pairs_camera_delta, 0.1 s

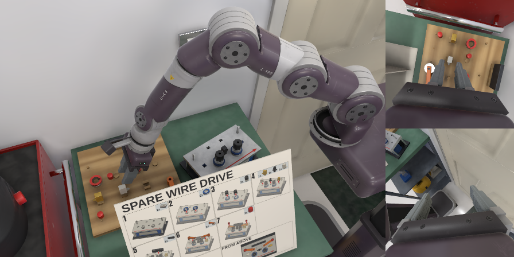R 677 -223 1085, -67 40 63, 23 -69 68, 94. L -185 127 893, -40 70 60, -37 -72 59, 28. Base. Camera 884, 0 -63 -77

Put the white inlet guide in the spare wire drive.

R: position x=+0 y=+0 z=+0 | L: position x=-24 y=+24 z=+16 rotation rx=-0.5 ry=-0.4 rz=+1.6 | base forward=+0 left=+0 turn_left=+0.0
